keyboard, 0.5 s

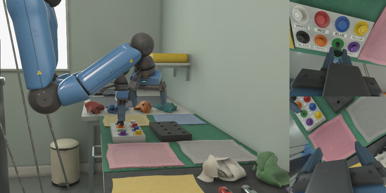R 17 177 991, 12 88 45, 97 0 -25, 94. L -101 290 1258, 0 100 0, 19 0 -98, 23. Base. Camera 1181, 0 15 99, 100 -1 0

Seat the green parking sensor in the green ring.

L> a1 f20 x23
